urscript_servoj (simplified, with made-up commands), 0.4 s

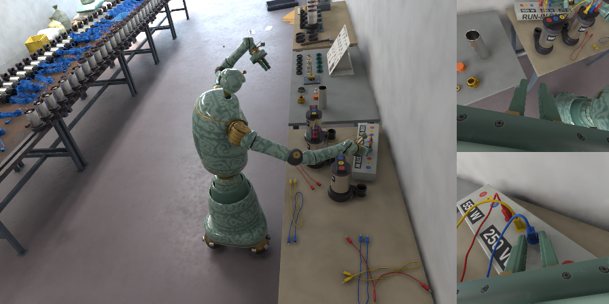R joints 70 33 -43 45 91 -42 -24, 791 -350 79, 79 29 -53, 35 -94 0, 21. L joints 85 79 -32 107 155 -110 16, 450 338 388, 37 -59 -72, -84 -54 0, 19. Torso joints 244. Base. Camera -146 -1770 1428, 8 79 -61, 96 -23 -17
right: servoj([1.2197, 0.5693, -0.7524, 0.7768, 1.5895, -0.7245, -0.4124])
right: rq_move(207)
left: servoj([1.4918, 1.3775, -0.5542, 1.8691, 2.7027, -1.9124, 0.2720])
left: rq_move(210)
set_torso([0.244])
set_base([0.000, 0.000, 0.0000])

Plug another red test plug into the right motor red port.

right: servoj([1.2927, 0.6596, -0.8783, 0.9031, 1.5602, -0.9091, -0.1391])
right: rq_move(209)
left: servoj([1.4926, 1.3776, -0.5541, 1.8688, 2.7034, -1.9134, 0.2728])
